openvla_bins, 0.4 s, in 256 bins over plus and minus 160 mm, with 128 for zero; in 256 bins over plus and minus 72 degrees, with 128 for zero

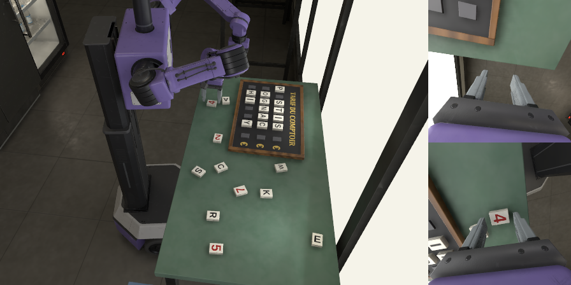R -11 -198 1643, -1 70 72, -98 -14 13, 58. L 114 -390 1778, 0 70 72, -99 -12 11, 51. Base. Camera 1896, 1 -70 -72

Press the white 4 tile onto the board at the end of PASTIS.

128 136 136 128 128 128 158 128 128 128 128 128 128 139 128 128 128
